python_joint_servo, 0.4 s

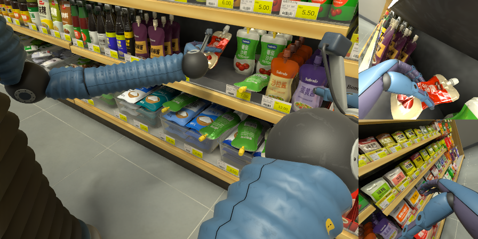R joints 30 24 -35 106 3 -32 110, 797 -17 657, 45 86 -26, 89 -46 0, 116, tips 15 -27 139, 23 111 142, 6 111 142, -11 111 137. L joints 15 15 3 89 116 75 -13, 707 631 509, 76 62 -20, 64 -77 1, 42, tips 14 2 143, 22 -55 141, 6 -57 142, -11 -58 138. Torso joints 209. Camera 468 -317 866, 10 81 -58, 99 -13 -2
right.servo_j([0.526, 0.428, -0.617, 1.844, 0.045, -0.558, 1.924])
right.gripper.move(0.116)
right.move_thumb(0.015, -0.027, 0.139)
right.move_index(0.023, 0.111, 0.142)
right.move_middle(0.006, 0.111, 0.142)
right.move_ring(-0.011, 0.111, 0.137)
left.servo_j([0.265, 0.261, 0.051, 1.546, 2.023, 1.309, -0.233])
left.gripper.move(0.042)
left.move_thumb(0.014, 0.002, 0.143)
left.move_index(0.022, -0.055, 0.141)
left.move_middle(0.006, -0.057, 0.142)
left.move_ring(-0.011, -0.058, 0.138)
torso.move(0.209)

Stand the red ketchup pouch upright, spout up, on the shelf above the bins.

left.servo_j([0.217, 0.229, 0.041, 1.610, 1.995, 1.335, -0.239])
left.gripper.move(0.028)
left.move_thumb(0.015, -0.005, 0.145)
left.move_index(0.022, -0.052, 0.140)
left.move_middle(0.006, -0.055, 0.141)
left.move_ring(-0.011, -0.054, 0.137)
